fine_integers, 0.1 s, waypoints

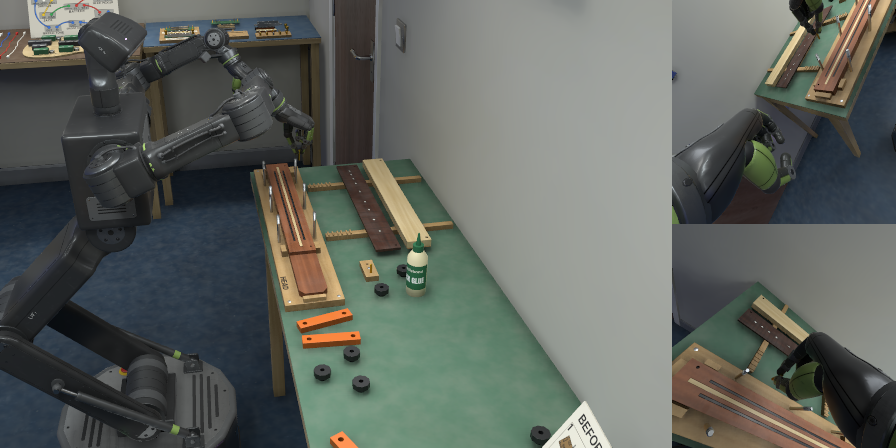R 485 118 138, 0 0 -100, 100 3 0, 0, tips 15 38 124, 16 53 126, 6 45 64, -10 43 57, -22 42 52. L 371 438 152, 0 0 -100, -84 55 0, 7, tips 17 -31 106, 18 -62 108, 6 -44 74, -10 -40 66, -22 -39 60. Base. Camera 271 -1687 916, 15 86 -48, 99 -17 0
48480,11836,13840,21878,22486,-43,0,1536,3808,12405,1632,5330,12573,633,4456,6403,-1029,4268,5685,-2213,4165,5162,37116,43832,15202,14935,-27633,-51,685,1740,-3134,10618,1780,-6249,10778,649,-4390,7390,-1000,-4009,6583,-2170,-3860,5955,0,0,0

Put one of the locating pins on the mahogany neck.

46683,19366,13619,21866,22536,-84,0,1638,4708,12094,1831,4332,12276,630,4451,6406,-969,4212,5808,-2157,4073,5239,37098,43855,15174,15000,-27601,-41,792,1729,-3129,10613,1846,-6263,10781,646,-4366,7315,-1004,-3999,6582,-2124,-3866,5895,-10,56,0
